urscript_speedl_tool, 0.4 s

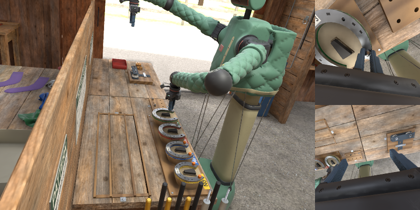R -135 295 1810, 0 100 0, -20 0 98, 110. L 199 730 1455, 0 100 0, 59 0 81, 14. Base. Camera 1664, 7 44 89, 99 -15 0

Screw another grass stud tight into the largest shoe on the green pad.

speedl(in_tool([0.000, 0.000, 0.000, 0.00, 0.00, 0.00]), a=5) # right
rq_move(0) # right
speedl(in_tool([0.000, -0.001, 0.000, 0.00, 0.00, 0.01]), a=5) # left
rq_move(187) # left
set_base([0.000, 0.000, 0.000])
